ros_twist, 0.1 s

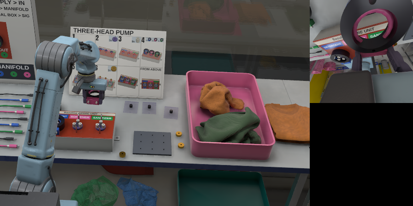R 533 -99 141, -17 1 -99, -4 -100 0, 49. Camera -809 -322 1177, 79 -3 -61, 1 -100 5

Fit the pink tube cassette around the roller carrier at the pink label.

twist: {linear: {x: -0.276, y: 0.109, z: 0.006}, angular: {x: -0.03, y: 0.02, z: 0.11}}
gripper: {position: 0.040}
